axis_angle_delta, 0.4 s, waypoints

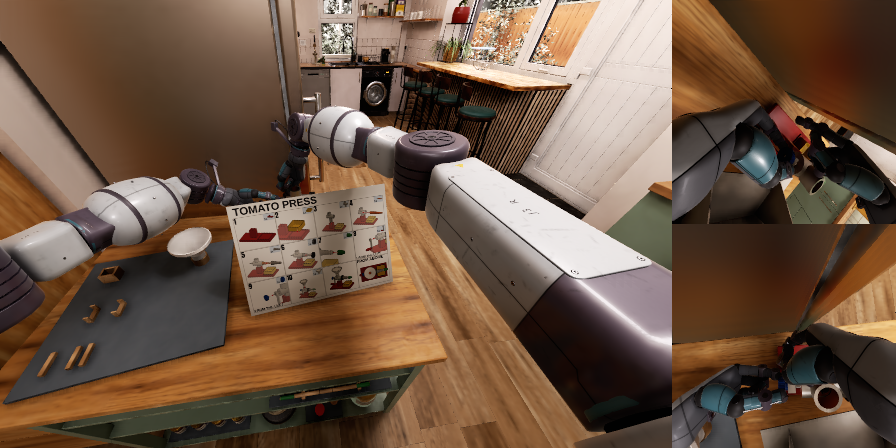R 920 75 139, -48 60 -64, 60 -31 -74, 0, tips 44 96 117, 40 136 150, 8 50 80. L 905 93 125, -12 -99 -1, -33 3 94, 10, tips 21 -36 153, 25 -79 155, 9 -55 79. Base. Head -10 41. Camera 216 -14 592, 74 -13 -66, -17 -99 0

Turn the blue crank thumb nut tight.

right position: -0.1 0.0 0.0; thumb: 0.0 0.0 0.0; index: -0.1 -0.1 0.0; middle: 0.0 0.0 0.0
left position: 0.0 0.1 0.2; rotation: -0.99 -0.04 -0.14 0.3; gripper: 0.0; thumb: 0.8 -3.7 -1.5; index: 0.5 3.7 -1.7; middle: 0.0 0.0 0.0
base: 0.0 0.0 0.0
